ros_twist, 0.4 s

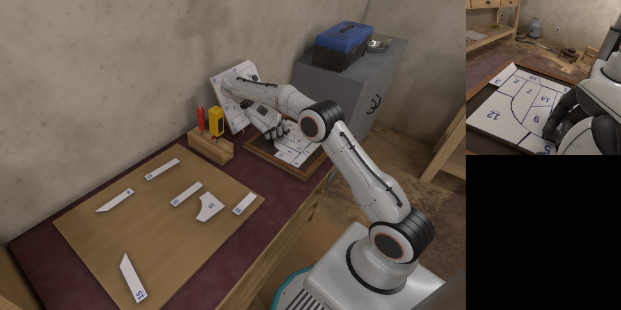R 641 -191 24, -2 -36 -93, -99 -12 6, 13, tips 24 43 155, 25 91 157, 9 62 104, -14 57 91, -30 55 82. Base. Camera 80 575 744, 54 -50 -67, -68 -74 1

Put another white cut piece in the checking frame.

twist: {linear: {x: -0.072, y: 0.033, z: 0.069}, angular: {x: 0.00, y: 0.00, z: 0.00}}
gripper: {position: 0.013}
thumb: {thumb_x: 0.000, thumb_y: 0.000, thumb_z: 0.000}
index: {index_x: 0.000, index_y: 0.000, index_z: 0.000}
middle: {middle_x: 0.000, middle_y: 0.000, middle_z: 0.000}
ring: {ring_x: 0.000, ring_y: -0.001, ring_z: 0.004}
little: {little_x: 0.000, little_y: -0.001, little_z: 0.002}
cmd_vel: {linear: {x: 0.000, y: 0.000}, angular: {z: 0.000}}
